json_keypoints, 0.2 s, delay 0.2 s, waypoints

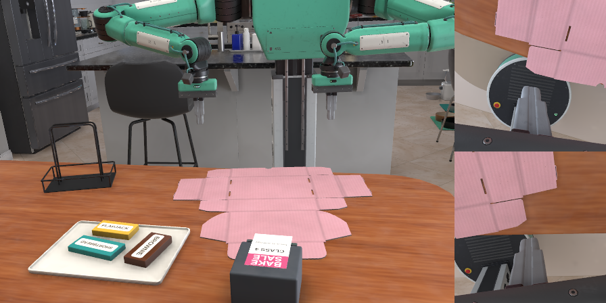R 399 -330 181, 0 -1 -100, 0 -100 1, 0. L 399 64 183, 1 0 -100, 1 -100 0, 0. Base. Camera 1712 -165 542, -94 -6 -33, -5 100 -5
{"right": {"points": [398.9, -329.3, 300.9, 398.8, -320.0, 180.8, 398.8, -340.0, 180.9]}, "left": {"points": [398.5, 63.4, 302.6, 399.1, 54.0, 182.6, 399.0, 74.0, 182.7]}, "base": [0.0, 0.0, 0.000]}

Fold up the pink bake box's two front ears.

{"right": {"points": [401.8, -336.0, 245.5, 402.7, -326.8, 125.4, 402.6, -346.8, 125.6]}, "left": {"points": [401.1, 73.5, 246.8, 401.9, 64.5, 126.8, 402.0, 84.5, 126.9]}, "base": [-0.1, 0.0, 0.000]}
